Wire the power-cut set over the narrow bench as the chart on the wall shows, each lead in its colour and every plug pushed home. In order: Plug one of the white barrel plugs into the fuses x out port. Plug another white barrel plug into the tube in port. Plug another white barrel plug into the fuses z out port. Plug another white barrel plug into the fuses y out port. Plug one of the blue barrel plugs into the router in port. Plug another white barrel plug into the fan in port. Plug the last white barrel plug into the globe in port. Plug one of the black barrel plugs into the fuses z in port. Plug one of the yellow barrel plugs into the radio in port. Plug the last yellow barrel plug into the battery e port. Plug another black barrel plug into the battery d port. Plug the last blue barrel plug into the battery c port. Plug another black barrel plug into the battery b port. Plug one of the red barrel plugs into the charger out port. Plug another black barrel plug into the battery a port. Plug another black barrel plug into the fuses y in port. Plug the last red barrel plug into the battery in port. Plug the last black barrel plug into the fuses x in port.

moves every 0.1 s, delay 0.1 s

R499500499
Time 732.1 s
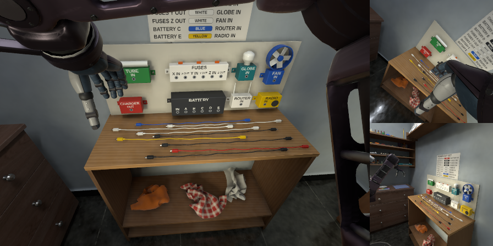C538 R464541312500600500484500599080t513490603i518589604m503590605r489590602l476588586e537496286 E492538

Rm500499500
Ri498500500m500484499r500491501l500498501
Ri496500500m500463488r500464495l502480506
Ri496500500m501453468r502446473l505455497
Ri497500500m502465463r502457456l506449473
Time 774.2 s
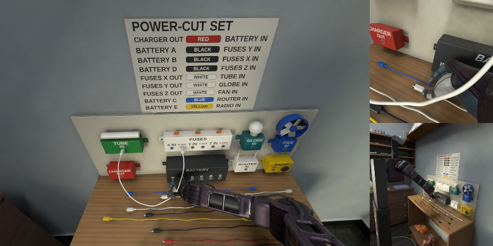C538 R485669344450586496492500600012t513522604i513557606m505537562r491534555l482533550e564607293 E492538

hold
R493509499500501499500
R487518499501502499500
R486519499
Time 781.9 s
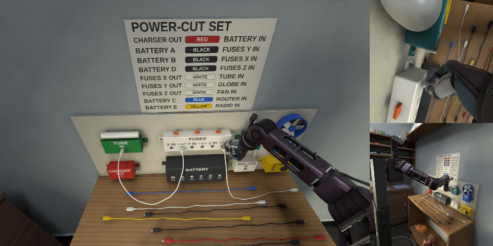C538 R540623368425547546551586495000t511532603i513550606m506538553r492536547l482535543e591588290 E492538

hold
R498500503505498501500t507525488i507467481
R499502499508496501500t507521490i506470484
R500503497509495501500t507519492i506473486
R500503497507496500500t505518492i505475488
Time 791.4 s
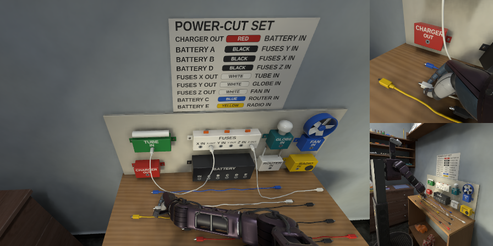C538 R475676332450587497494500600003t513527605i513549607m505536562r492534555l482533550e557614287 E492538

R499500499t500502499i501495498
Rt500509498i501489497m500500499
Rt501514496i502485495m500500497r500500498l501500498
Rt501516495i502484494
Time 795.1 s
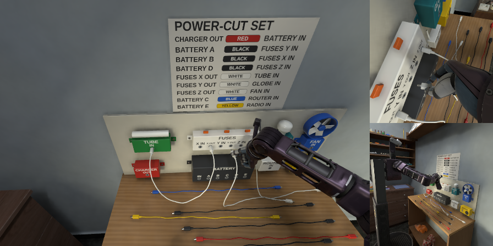C538 R549623359438561549572569506001t510529605i515547607m505537553r491535548l482535543e599584282 E492538

R499499502495507500500e496495509
R499498506490513501500e490490518
R499498510489514500500e488487521
R499499510492511500500e490486518
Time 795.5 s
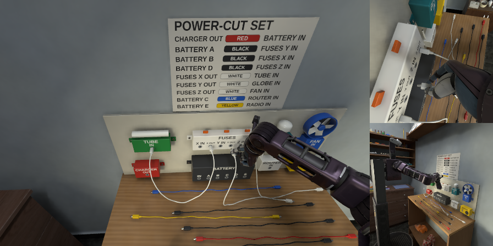C538 R549623361445567550571569487001t510529605i515547607m505537553r491535548l482535543e596581288 E492538

R499499508496506500500e494487513
R499499507498502500500e496491508
R499499506e497495505
R499499505t504515496r500501499e497497504
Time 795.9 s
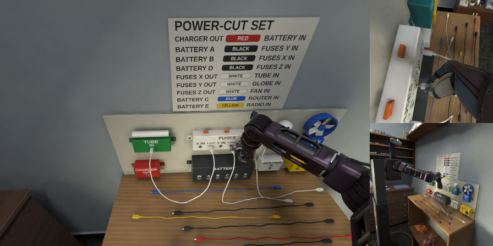C538 R549623365446568550571568483001t510529605i515547607m505537553r491535548l482535543e594577292 E492538

R499499503e499497502
hold
hold
R498499501500501500500t505518494i502480492
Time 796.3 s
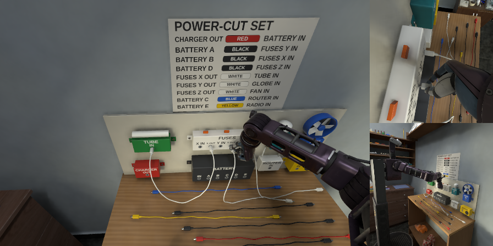C538 R549623365446568550571568483001t510529605i515548607m505537553r492536547l482535543e593576293 E492538

R498498501499502500500t507528487i505470484m500500501r500500501
R497498503498503500500t508535481i507464477e496495506
R496498504496504500500t508535480e493493509
R496498506495505500500i508464477m500500499r500501499e491491511
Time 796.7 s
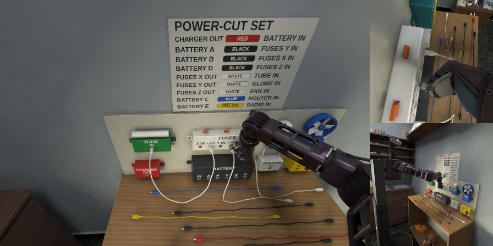C538 R548622366449570549570567476000t508531604i513548607m505537554r492536548l482535543e592575295 E492538

R496498506495505500500t510534481e491489511
R497497507t510532482e493488510
R496497508e495491507
R495498509500500500500e495495505
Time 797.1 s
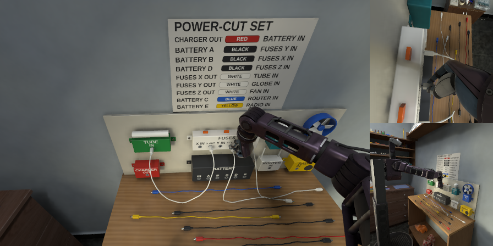C538 R548622368451573548569566471000t507534603i513550607m505538553r492537547l482535543e589571298 E492538

R495498509t512529484e495496505
R495498508501500500500
hold
hold
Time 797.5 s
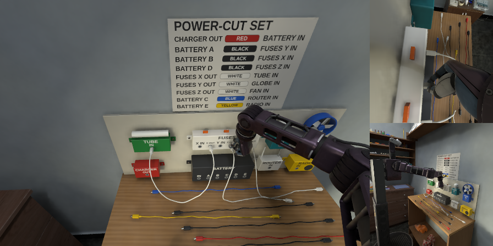C538 R548621369452573548570565470000t507535603i513551607m505537553r492537547l482535543e588569299 E492538

R498500502504497500500t511525488i508462478e506497495
R500501499507494501500t511521490i507465481e512494491
R501502497507493501500t511519492i507467484
R501502496506494501500t510519492i506470486
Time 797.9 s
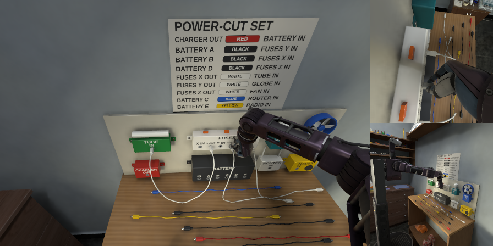C538 R549622367448569550571568480000t510531604i513549607m505537553r492537547l482535543e592568296 E492538

Rt508520492i505472487
Rt507521492i505474488
Ri505476489
Rt506521492
Ri504477489
Rt503511497i502488496
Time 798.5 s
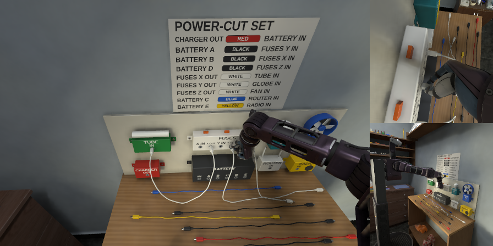C538 R549623367446568550571569483001t510529605i514548607m505537553r492537547l482535543e593569295 E492538

R500500499t501500500i501500500
Rt500498500i499502500
Rt500496500i499504500
R503495494t501491500i498511499m500500502r500500501l500500501
R508488484500499499500t502491499i499510499m500498503r500498505l500499503
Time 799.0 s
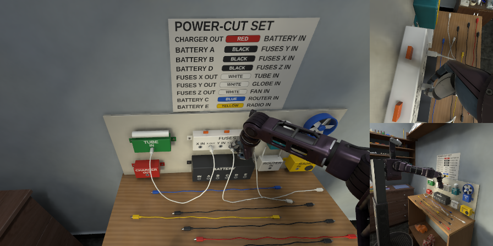C538 R550622365446568550571569483011t511522605i512555606m505537554r492536548l482535544e594568294 E492538

R509484469499495497500t502497499i500505499m500499506r500499503
R507486453498489492500t501501500m500500503r500498505l500499504e523483477
R502491442496483488500t501503500m500500502r500499504l500499503e522479476
R498495437495479485500i500499500m500500502l500499503e517476480
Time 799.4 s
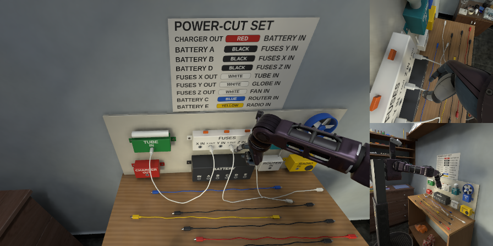C538 R553617347448576539580559494013t512521605i513558605m505536558r492534554l482533548e603563286 E492538

R495498440494479485500e513478485
R495500446495481486500i500499500m500500502r500500501
R496501455496486490500m500500502r500500501l501500501
R496501464497490493500m500500502
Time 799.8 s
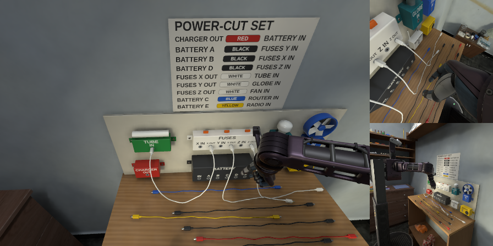C538 R552617328454585525588546510012t513522604i513557606m505536560r492534555l482533549e607556280 E492538

R497500476497494496500m500500502e500483498
R498500488e499487500
Rm500501501e499496500
R499500499m500501501
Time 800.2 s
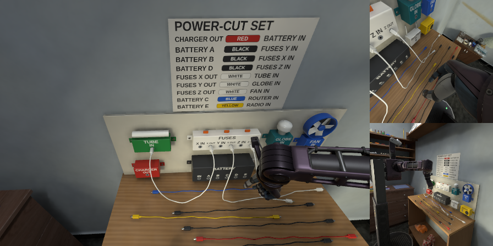C538 R552617321455587521589543513012t513522604i513557605m505536562r492534555l482533550e607551280 E492538

hold
B500499500
B499493500
B498481500
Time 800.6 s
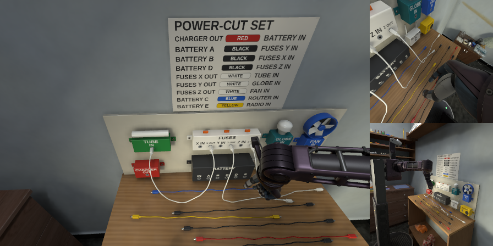C538 R552617321456587520590543513012t513522604i513557605m505537562r492534555l482533550e608551280 E492538

B497467500
B497457500
B496454500
B496454500
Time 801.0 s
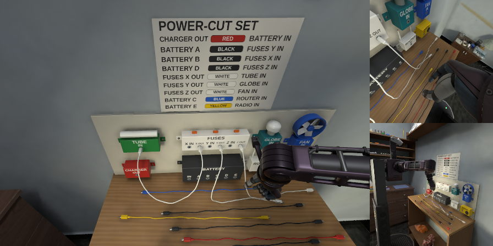C538 R552617321455587520589543513012t513522604i513557605m505537562r492534555l482533550e607551280 E492538

B497460500
B498470500
B499484500
hold
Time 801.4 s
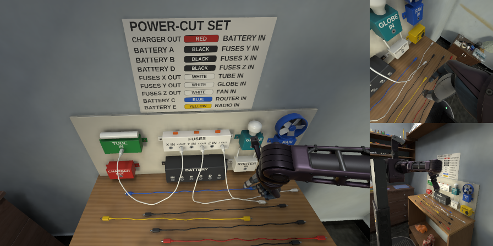C538 R551617321455587520589543513012t513522604i513557605m505537562r492534555l482533550e605551280 E492538

hold
hold
hold
hold
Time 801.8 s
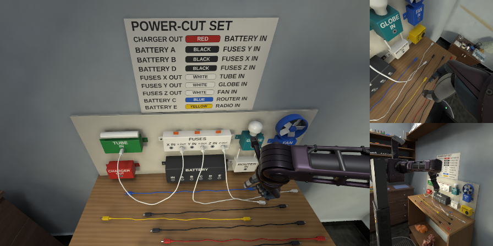C538 R552617321455587520589543513012t513522604i513557605m505537562r492534555l482533550e608551280 E492538

hold
hold
hold
hold
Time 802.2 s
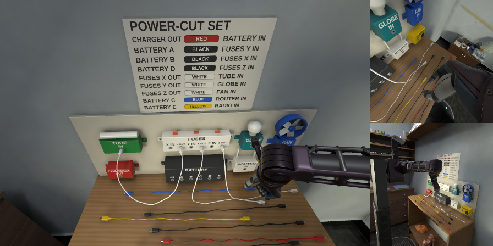C538 R552617321455587520589543513012t513522604i513557605m505537562r492534555l482533550e607551280 E492538

hold
hold
R499500501500499500500
R500502505501496498500
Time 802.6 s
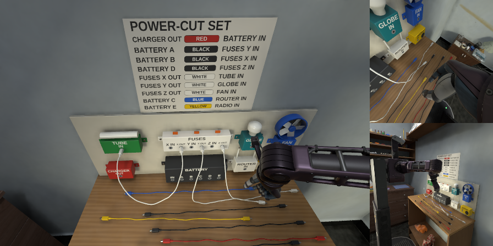C538 R552617322455587520589543514012t513522604i513557605m505537562r492534555l482533550e607551280 E492538

R501505511502491495500
R503510519502485492500e495507508
R505514527502479488500e495511510
R508519533502473484500e492515513
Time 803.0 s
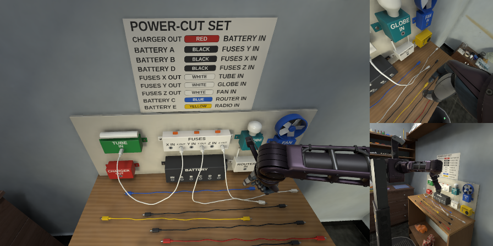C538 R554622330463592513588531536012t513522604i513557605m505537562r492534555l482533550e605553283 E492538

R510524536502468480500
R512528537501465476500
R514532536500462472500
R516535532497462470500e487535511
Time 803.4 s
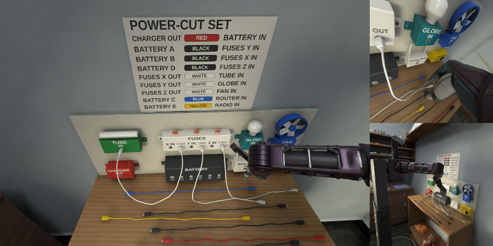C538 R559632343487599503570507571012t513522604i513557605m505537562r492534555l482533550e599557291 E492538

R518537528495462467500e490545505
R521537522493465467500e490542502
R519535517493467467500e488534503
R517532512492471469500e488531501
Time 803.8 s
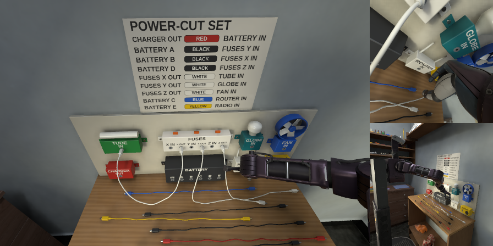C538 R569648353537593499522492597012t513522604i513557605m505537562r492534555l482533550e594574293 E492538

R516528507492475472500e490527499
R514523504492480477500e492522498
R510517501494485482500e494517498
R506510500497491489500e496511499
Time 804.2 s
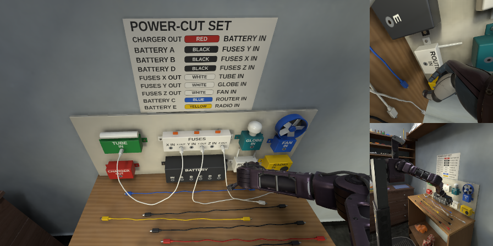C538 R575656355561579503497499600012t513522604i513557605m505537562r492534555l482533550e590583292 E492538

R502504500499496495500e499506498
Re500502499
R499499499
R499499499500500500500
hold
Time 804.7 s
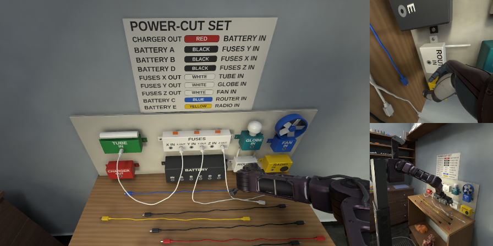C538 R575657356564577504493500600012t513522604i513557605m505537562r492534555l482533550e590584292 E492538

R499504499
R499515500
R499524501
R499526501
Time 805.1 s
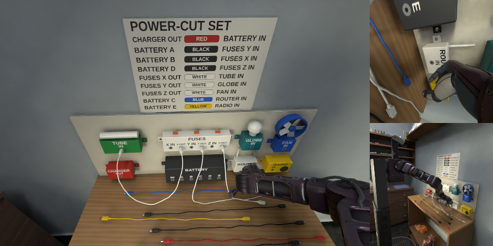C538 R575663356564577504493500600012t513522604i513557605m505537562r492534555l482533550e588587293 E492538

R499521500
R499511500
hold
R499499499
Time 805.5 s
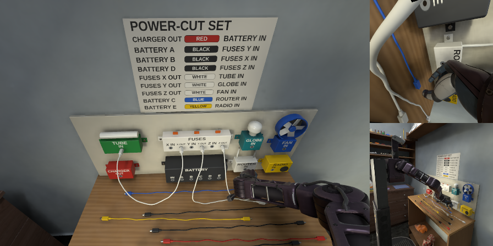C538 R576669356564577504493500600012t513522604i513557605m505537562r492534555l482533550e585591293 E492538

hold
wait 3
R500499500
hold
hold
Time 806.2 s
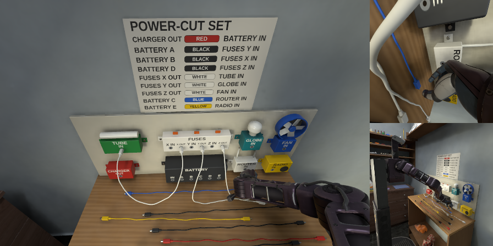C538 R576669356564577504493500600012t513522604i513557605m505537562r492534555l482533550e585591293 E492538

hold
R499508499500499499500
R499517499
R499518499
R498513499t500505500i500495500
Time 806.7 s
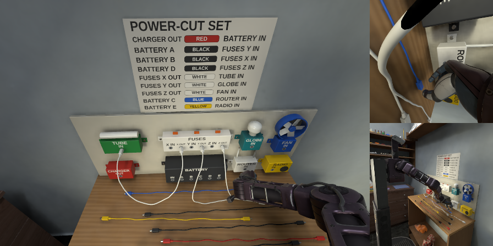C538 R576674356565576505492500600012t513522604i513557605m505537562r492534555l482533550e582594293 E492538

R499507499
R499504499i500494500
Rt500504500i501494500
R499500499t500504500i501494500
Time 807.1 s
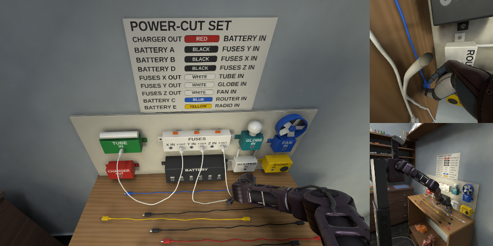C538 R575676356565576505492500600005t513527604i513551606m505537562r492534555l482533550e581595292 E492538

Rt500504500i501494500
Rt500503499i500495498
Rt501507497i501491496m500500498r500500498l500500499
R500494499499498499500t501512495i502488494m500500497l500500498
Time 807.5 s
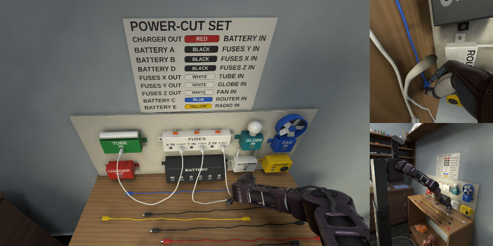C538 R575676356564576505492500600002t513527605i513548606m505537562r492534555l482533550e581595292 E492538

R499482499498495497500i502489496r500500497e510486502
R498475498495490494500m500500497l501500498
R498475498492484491500r500500498l501500498
R498480497489480488500t502511497i502488496m500500497r500500498
